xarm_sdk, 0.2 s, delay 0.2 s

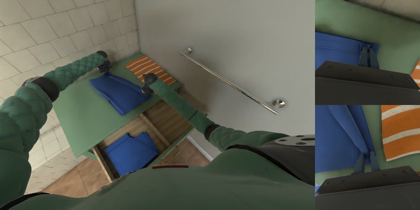R 750 -67 849, 26 14 -96, 48 -88 0, 17. L 1064 250 849, 26 14 -96, 48 -88 1, 5. Base. Camera 136 -14 1605, 54 -12 -83, -21 -98 0
right.set_servo_cartesian([749.8, -67.1, 849.5, 179.7, -17.0, 28.7])
right.set_gripper_position(132)
left.set_servo_cartesian([1064.0, 249.9, 849.1, 179.7, -17.1, 28.5])
left.set_gripper_position(40)
base.move(0.0, 0.0, 0.0)

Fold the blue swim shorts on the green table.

right.set_servo_cartesian([749.8, -68.5, 849.2, 179.7, -16.9, 28.7])
right.set_gripper_position(157)
left.set_servo_cartesian([1064.8, 247.8, 848.3, 179.8, -17.3, 28.4])
left.set_gripper_position(151)
